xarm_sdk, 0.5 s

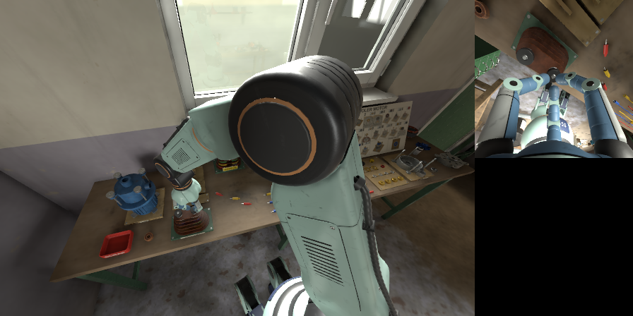R 384 202 871, 1 0 -100, -7 -100 0, 13, tips 0 -17 145, 12 5 144, -12 7 144. Base. Head -26 46. Camera 51 175 1428, 63 -30 -72, -44 -90 0
arm.set_servo_cartesian([384.4, 202.1, 870.6, -179.8, -0.6, -4.2])
arm.set_gripper_position(78)
arm.move_thumb(0.0, -16.6, 145.2)
arm.move_index(12.4, 5.2, 144.3)
arm.move_middle(-11.6, 7.0, 144.4)
base.move(0.0, 0.0, 0.0)
head.move(-25.9, 45.8)

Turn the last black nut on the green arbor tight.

arm.set_servo_cartesian([384.7, 202.4, 874.9, -179.8, -0.6, -4.1])
arm.set_gripper_position(240)
arm.move_thumb(0.0, -28.3, 146.1)
arm.move_index(24.3, 13.8, 146.3)
arm.move_middle(-24.5, 13.7, 146.2)
base.move(0.1, 0.0, 0.0)
